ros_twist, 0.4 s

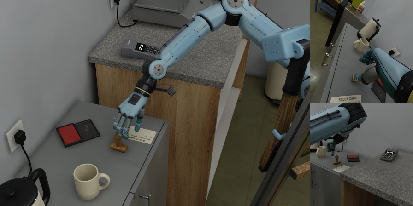R 470 555 112, -9 18 -98, -44 87 21, 49, tips 15 15 124, 21 79 126, 4 79 125, -12 80 122, -28 82 109. Camera -557 971 1103, 71 -35 -61, -44 -90 1

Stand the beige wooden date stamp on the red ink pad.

twist: {linear: {x: 0.090, y: 0.040, z: -0.017}, angular: {x: 0.00, y: 0.00, z: -0.19}}
gripper: {position: 0.049}
thumb: {thumb_x: 0.000, thumb_y: 0.000, thumb_z: 0.000}
index: {index_x: 0.000, index_y: 0.000, index_z: 0.000}
middle: {middle_x: 0.000, middle_y: 0.000, middle_z: 0.000}
ring: {ring_x: 0.000, ring_y: 0.000, ring_z: 0.000}
little: {little_x: 0.000, little_y: 0.000, little_z: 0.000}
